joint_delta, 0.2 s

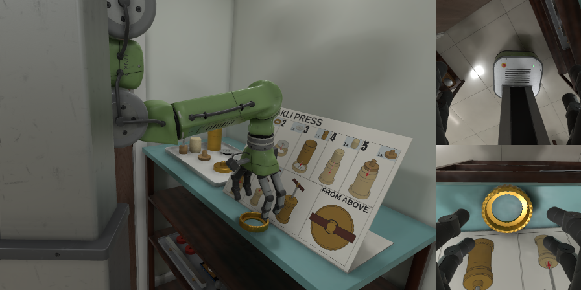R joints 65 -37 21 115 144 117 44, 183 -386 63, 8 -5 -100, 84 54 4, 83, tips 19 -49 147, 18 49 147, -18 49 147, -18 -49 147. L joints -15 -27 96 48 108 161 -146, 449 96 287, 0 0 -100, 0 -100 0, 126, tips 18 74 147, 18 -74 147, -18 -74 147, -18 74 147. Torso joints 840. Base. Camera -480 -241 411, 95 -6 -29, -5 -100 5

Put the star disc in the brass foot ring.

R502499506502494512491500t500500500i500500500m500500500r500500500 B500500500
